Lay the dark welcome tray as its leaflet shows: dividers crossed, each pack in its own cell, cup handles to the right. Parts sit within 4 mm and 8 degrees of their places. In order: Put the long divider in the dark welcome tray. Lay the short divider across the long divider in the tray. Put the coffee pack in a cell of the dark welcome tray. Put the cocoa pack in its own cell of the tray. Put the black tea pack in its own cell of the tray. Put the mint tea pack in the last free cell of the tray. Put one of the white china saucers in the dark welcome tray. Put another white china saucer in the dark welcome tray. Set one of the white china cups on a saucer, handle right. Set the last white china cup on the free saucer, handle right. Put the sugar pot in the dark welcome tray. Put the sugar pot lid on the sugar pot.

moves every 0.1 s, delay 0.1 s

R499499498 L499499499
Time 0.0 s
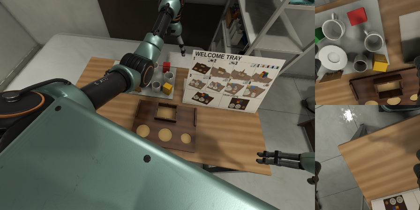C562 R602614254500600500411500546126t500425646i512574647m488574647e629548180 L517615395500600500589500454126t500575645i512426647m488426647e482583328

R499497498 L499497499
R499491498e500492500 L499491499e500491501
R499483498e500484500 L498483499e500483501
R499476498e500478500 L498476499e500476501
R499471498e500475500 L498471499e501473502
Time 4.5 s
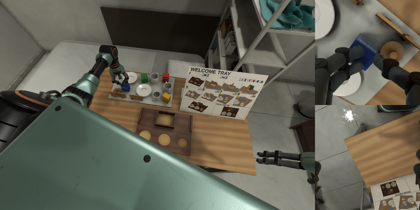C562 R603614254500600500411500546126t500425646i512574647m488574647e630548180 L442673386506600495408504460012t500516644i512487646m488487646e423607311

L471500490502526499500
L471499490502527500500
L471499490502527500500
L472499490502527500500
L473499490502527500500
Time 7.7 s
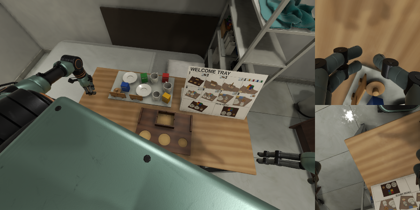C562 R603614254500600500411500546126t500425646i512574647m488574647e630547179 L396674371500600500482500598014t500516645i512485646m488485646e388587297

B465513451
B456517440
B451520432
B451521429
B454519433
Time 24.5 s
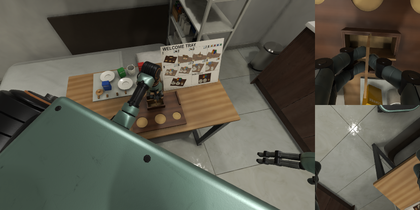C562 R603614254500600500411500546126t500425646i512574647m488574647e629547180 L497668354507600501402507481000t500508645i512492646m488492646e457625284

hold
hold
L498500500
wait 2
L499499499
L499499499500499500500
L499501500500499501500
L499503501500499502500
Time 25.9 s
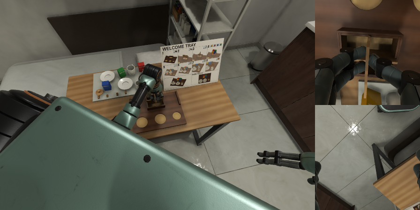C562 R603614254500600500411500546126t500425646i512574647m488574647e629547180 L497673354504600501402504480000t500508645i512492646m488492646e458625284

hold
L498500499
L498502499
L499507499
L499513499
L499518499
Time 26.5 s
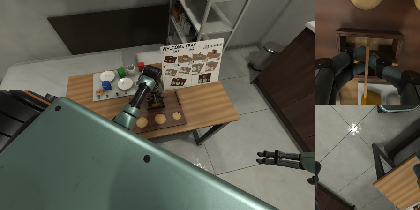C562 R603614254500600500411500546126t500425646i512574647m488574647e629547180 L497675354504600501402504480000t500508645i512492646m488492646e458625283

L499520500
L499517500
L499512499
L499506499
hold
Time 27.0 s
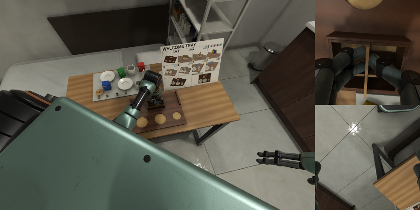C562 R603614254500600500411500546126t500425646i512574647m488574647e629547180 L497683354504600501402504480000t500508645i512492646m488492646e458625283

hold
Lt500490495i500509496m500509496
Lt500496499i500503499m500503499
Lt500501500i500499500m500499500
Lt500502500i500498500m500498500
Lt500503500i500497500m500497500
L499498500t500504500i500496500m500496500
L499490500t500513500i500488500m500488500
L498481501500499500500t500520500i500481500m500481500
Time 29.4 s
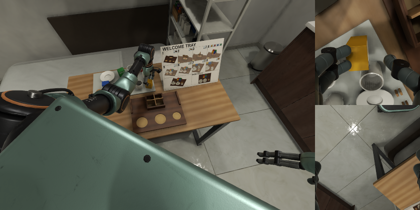C562 R603614254500600500411500546126t500425646i512574647m488574647e629547180 L486673390500600500465500407044t500531645i512470647m488470646e459607317

hold
hold
hold
hold
hold
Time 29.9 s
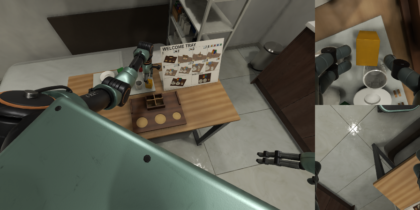C562 R602614254500600500411500546126t500425646i512574647m488574647e629547180 L485674395500600500478500402044t500531645i512470647m488470646e460604321

L499508499
L499516499501501501500
L499516499
L499509500
L499503500
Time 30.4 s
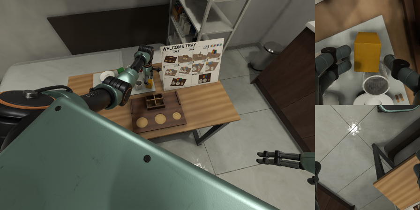C562 R603614254500600500411500546126t500425646i512574647m488574647e629547180 L485678395499600500477500403044t500531645i512470647m488470646e461603321

L499501499
hold
hold
Lt500496500i500504500m500504500
Lt500495500i500505500m500505500
hold
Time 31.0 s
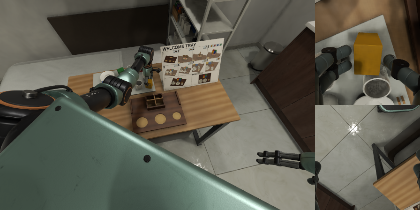C562 R603614254500600500411500546126t500425646i512574647m488574647e629547180 L485680395499600500477500403042t500530645i512471646m488471646e461603321

Lt500495500i500505500m500505500
Lt500496500i500505500m500505500
Lt500498500i500505500m500505500
Lt500497499i500502499m500502499
Lt500492497i500505498m500505498
Lt500487495i500508497m500508497
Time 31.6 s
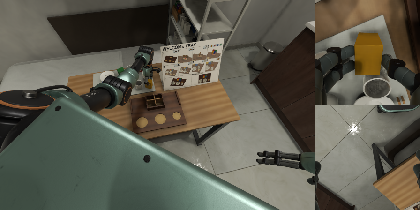C562 R603614254500600500411500546126t500425646i512574647m488574647e629547180 L485680395499600501477500403033t500526646i512476647m488476647e461603321

Lt500487496i500509498m500509498
L499497499i500510498m500509498
L499489499
L499479498i500510497m500510497
L500468494500498499500
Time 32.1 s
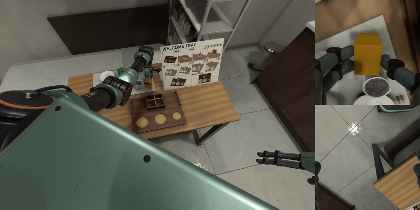C562 R603614254500600500411500546126t500425646i512574647m488574647e629547180 L485679395499600500477500403031t500524645i512476647m488476646e461603321

L501462486500496500500
L502464473500492500500
L504472459499489500500
L506483449499486500500
L507491444499484500500
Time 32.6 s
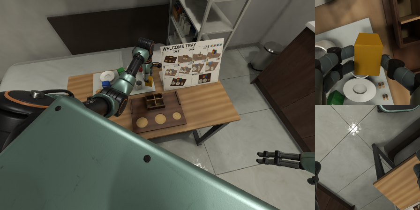C562 R603614254500600500411500546126t500425646i512574647m488574647e629547180 L486662385499600501487501401031t500524645i512477646m488477646e455612311

L507497443499483500500
L507499445499484500500
L506502452499486500500
L504504465499490500500
L501503480499494500500
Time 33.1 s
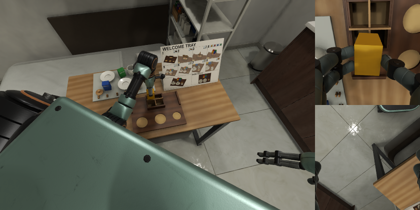C562 R603614254500600500411500546126t500425646i512574647m488574647e629547180 L490660358499600501514501401031t500524645i512477646m488477646e454623290

hold
hold
hold
L499506500
L500511500501501499500
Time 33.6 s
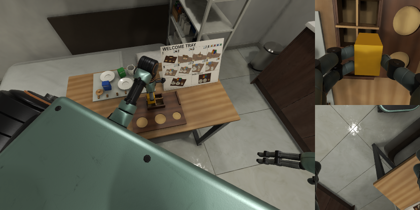C562 R603614254500600500411500546126t500425646i512574647m488574647e629547180 L490661353499600500520500402031t500524645i512477646m488477646e455625286

L500513500
L499512500
L498515500
L499520500
L499524499
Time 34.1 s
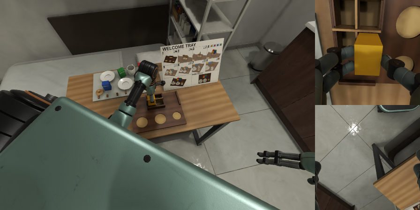C562 R603614254500600500411500546126t500425646i512574647m488574647e629547180 L490667354500600501519501402031t500524645i512477646m488477646e454625284

L499525499
L499520499501500500500
L499514499
L499506500
L499502500
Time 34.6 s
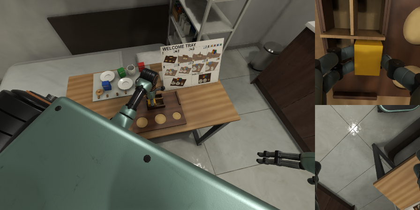C562 R603614254500600500411500546126t500425646i512574647m488574647e629547180 L491679353500600501519501402031t500524645i512477646m488477646e454625282

hold
hold
Lt500494498i500504499m500504499
Lt500499500i500500501m500500501
Lt500502500i500499500m500498500
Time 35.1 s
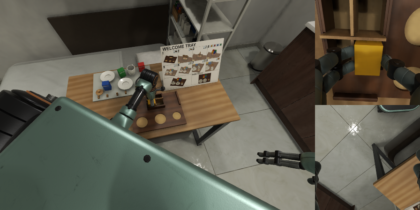C562 R603614254500600500411500546126t500425646i512574647m488574647e629547180 L491679354500600502519502402031t500525645i512477646m488477646e454625282

Lt500502500i500497500m500497500
Lt500503500i500496500m500496500
L498499500t500503500i500495500m500495500
L498490500i500495500m500495500
L496482501i500495500m500496500
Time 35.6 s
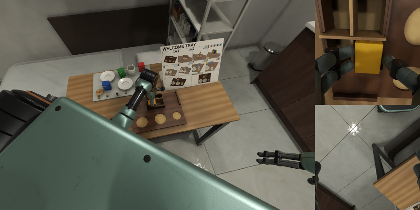C562 R603614254500600500411500546126t500425646i512574647m488574647e629547180 L490679354500600501519501402038t500529645i512474646m488474646e454625282

L482483508500501500500t500501500i500497500
L465490515t500501500
L453496520t500501500
L448498523
L445499525
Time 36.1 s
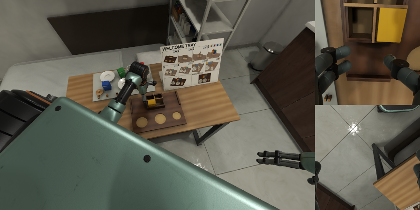C562 R603614254500600500411500546126t500425646i512574647m488574647e629547180 L476674360499600501518501402044t500531645i512470646m488470646e442624288

L447499524
L446499524500501500500
L447499523
L447499524
L447499524500500500500
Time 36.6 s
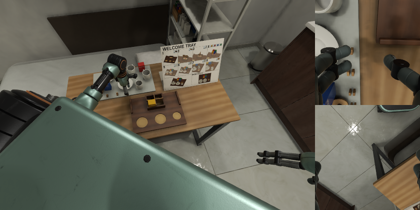C562 R603614254500600500411500546126t500425646i512574647m488574647e630547180 L448673373500600501517501401044t500531645i512470646m488470646e420614298

L447499524
L447499524
L447499524500501500500
L449499523
L458500518
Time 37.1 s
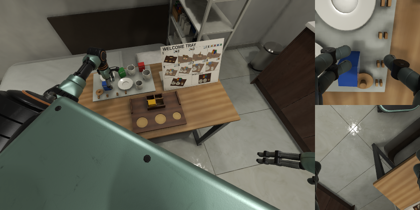C562 R603614254500600500411500546126t500425646i512574647m488574647e630547180 L424674385500600500517500401044t500531645i512470646m488470646e411603307

L468500513
L482500507
hold
hold
hold
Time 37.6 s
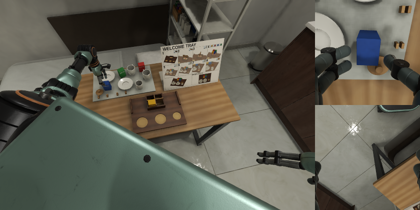C562 R603614254500600500411500546126t500425646i512574647m488574647e630547180 L410674391500600500516500401044t500531645i512470646m488470646e412598313

hold
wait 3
L501499498
hold
hold
hold
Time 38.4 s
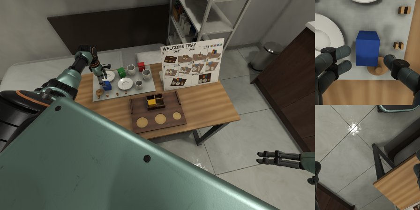C562 R603614254500600500411500546126t500425646i512574647m488574647e630547180 L410674391500600500516500401044t500531645i512470646m488470646e412599313

L499507499
L499515500
L500516500
L501509500
L500503499
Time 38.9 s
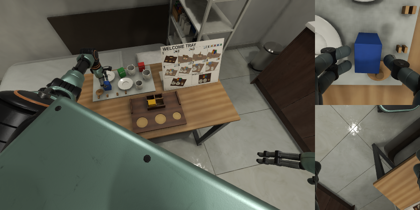C562 R603614254500600500411500546126t500425646i512574647m488574647e630547180 L410679391500600500516500401044t500531645i512470646m488470646e415599314

hold
hold
hold
hold
Lt500496500i500503500m500503500
Li500504500m500504500
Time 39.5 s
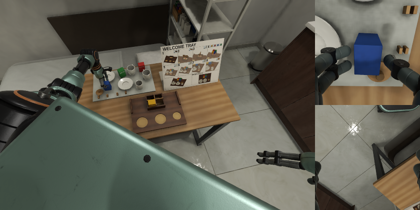C562 R603614254500600500411500546126t500425646i512574647m488574647e630547180 L410680391500600500516500401044t500531645i512470646m488470646e415600315

L500499499t500495500
Lt500496500i500504500m500504500
Lt500496501i500504501m500504501
Lt500496501
Lt500501500i500504500m500499500
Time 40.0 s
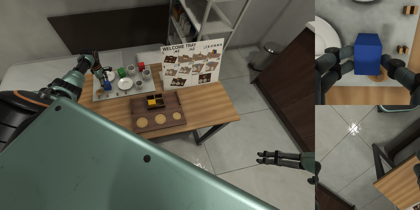C562 R603614254500600500411500546126t500425646i512574647m488574647e630547180 L410680391500600500516500401034t500526646i512475647m488475647e415600315

Lt500495498i500503499m500503499
Lt500490496i500506498m500507498
Lt500485495i500508497m500510497
L500498499i500509498
L500489499i500510497m500510497
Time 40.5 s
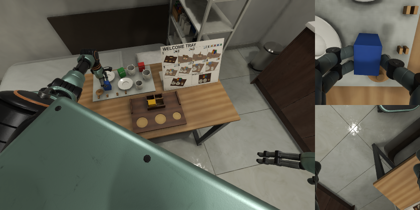C562 R603614254500600500411500546126t500425646i512574647m488574647e630547180 L410680391500600500516500401031t500524645i512476646m488476646e415600314

L500479498
L504469494500499500500
L510465487500498500500
L520467477500496500500
L529474469499495500500
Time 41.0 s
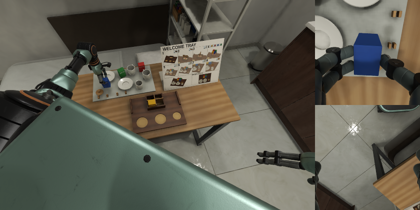C562 R603614254500600500411500546126t500425646i512574647m488574647e630547180 L412669389499600500518501402031t500524645i512476646m488476646e408598310

L536482463499494500500
L538488461499493499500
L538493460499493499500
L537496461500493499500
L538498460500493499500
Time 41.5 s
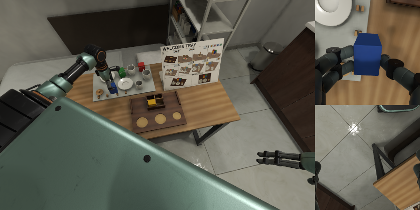C562 R603614254500600500411500546126t500425646i512574647m488574647e630547180 L432660369499600500529500404031t500524645i512476646m488476646e397597299

L538499460499493499500
L539499460499493500500
L538499461500493500500
L538500461500494499500
L536500462500494499500
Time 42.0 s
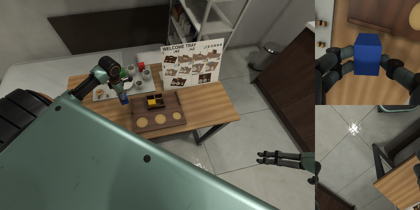C562 R603614254500600500411500546126t500425646i512574647m488574647e630547180 L450660351499600500540501408031t500524645i512476646m488476646e401606289

L530499468499495500500
L523499476499496500500
L512499487
L503500495500499500500
hold
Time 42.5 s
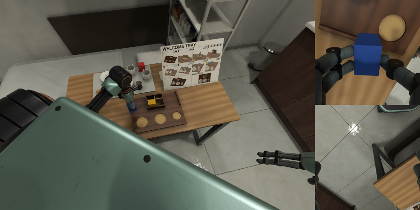C562 R603614254500600500411500546126t500425646i512574647m488574647e629547180 L463660337500600500547500412031t500524645i512476646m488476646e414618277

hold
hold
hold
L500499499 B502500496
B506501483
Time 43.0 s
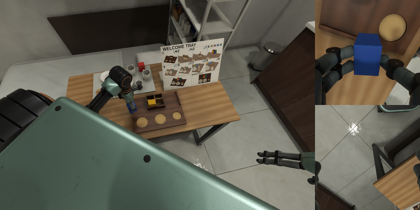C562 R603614254500600500411500546126t500425646i512574647m488574647e630547180 L463660337500600500547500412031t500524645i512476646m488476646e414618277

B513503465
B519505448
B522505439
L500500502 B524505435
B523504438
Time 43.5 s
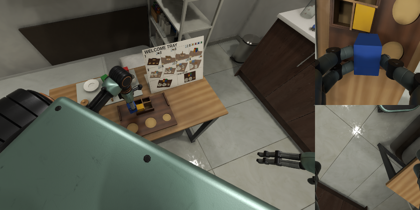C562 R603614254500600500411500546126t500425646i512574647m488574647e631547182 L464660337500600500547500412031t500524645i512476646m488476646e413618274

B519504447
B513503463
B506501481
hold
hold
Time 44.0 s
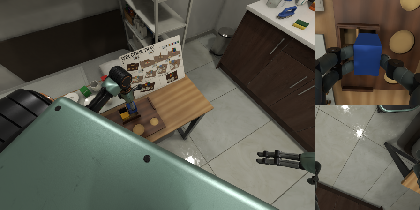C562 R602614254500600500411500546126t500425646i512574647m488574647e629547179 L463660337500600500547500412031t500524645i512476646m488476646e414618276

hold
hold
hold
hold
hold
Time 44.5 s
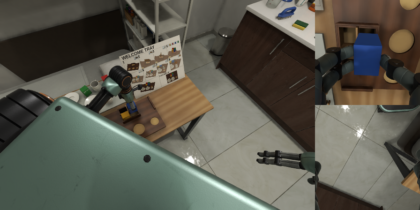C562 R603614254500600500411500546126t500425646i512574647m488574647e630547180 L463660337500600500547500412031t500524645i512476646m488476646e415618277

hold
L499506499501500500500
L499513500
L499515499501499500500
L499514500
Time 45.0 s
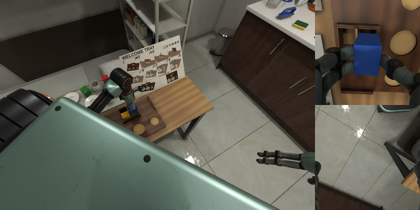C562 R603614254500600500411500546126t500425646i512574647m488574647e630547180 L463664338500600501547501412031t500524645i512476646m488476646e416619276

L499516499501500500500
L499521499
L499525499
L499525499
L499520499
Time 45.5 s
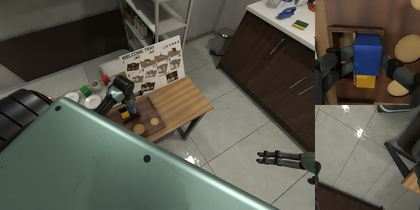C562 R603614254500600500411500546126t500425646i512574647m488574647e630547180 L463674337499600501547501412031t500524645i512476646m488476646e419621271

L499514499
L499507500
hold
hold
hold
Lt500491498i500507498m500506499
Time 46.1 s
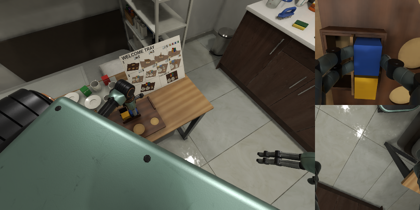C562 R603614254500600500411500546126t500425646i512574647m488574647e630547180 L463679338499600502547502412030t500524645i512476646m488476646e421622270

Lt500497500i500502500m500502500
Lt500501500i500499500m500499500
Lt500502500i500498500m500498500
Lt500503499i500496500m500496500
L499498500500501500500t500504499i500495500m500495500
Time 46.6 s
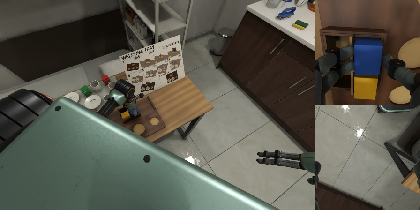C562 R603614254500600500411500546126t500425646i512574647m488574647e630547180 L463679338499600502547502412034t500526646i512475646m488475646e421622270

L499490500t500510499i500488500m500488500
L498482502500502500500t500509500i500490500m500490500
L489484511499508501500i500494500m500494500
L478490523499516502500
L470496533499521503500
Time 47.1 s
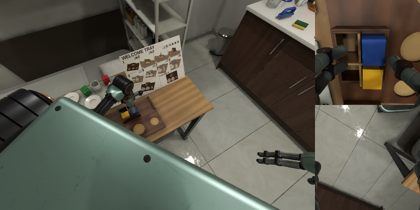C562 R603614254500600500411500546126t500425646i512574647m488574647e630547180 L460674341498600501540502408055t500536645i512464646m488465646e418621273

L468498537499524503500
L468499537499525503500
L467498537499525503500
L467498537500525504500
L468499536501524504500
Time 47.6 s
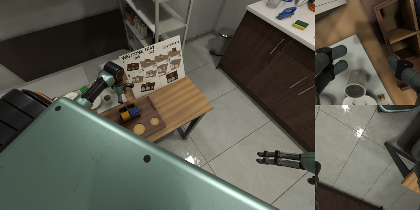C562 R603614254500600500411500546126t500425646i512574647m488574647e630547180 L444673360493600501498500400055t500537645i512464646m488465646e410613288

L468499536501525504500
L467499537501526503500
L468499536501525503500
L467499536502525504500
L467499536503525504500
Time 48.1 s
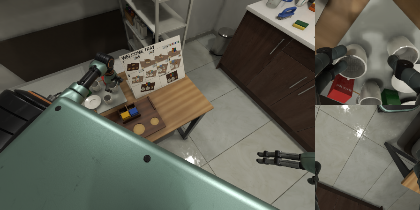C562 R603614254500600500411500546126t500425646i512574647m488574647e630547180 L428673379489599506455500411055t500537645i512464646m488465646e410608299

L467499536503525503500
L468499535503525503500
L468499535503525503500
L473499530503521503500
L480499523502516502500
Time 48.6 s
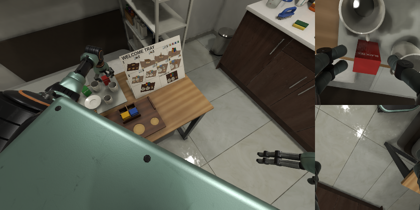C562 R603614254500600500411500546126t500425646i512574647m488574647e630547180 L411673398488598515421500439055t500537645i512464646m488465646e413602310

L489499513502509501500
L496498504
hold
hold
L500499499500500500500
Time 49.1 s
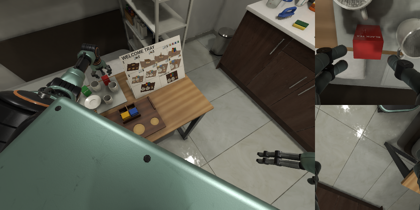C562 R603614254500600500411500546126t500425646i512574647m488574647e630547180 L407673403489598518415500448055t500537645i512464646m488465646e415599315

L500499499
L500505499
L500514499
L500517499
L500514499
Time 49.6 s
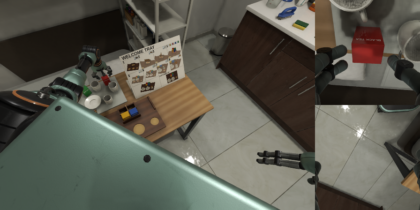C562 R603614254500600500411500546126t500425646i512574647m488574647e630547180 L407677403489598518415500448055t500537645i512464646m488465646e416599316

L500507500
hold
hold
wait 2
Lt500496500i500504500m500504500
Lm500504501
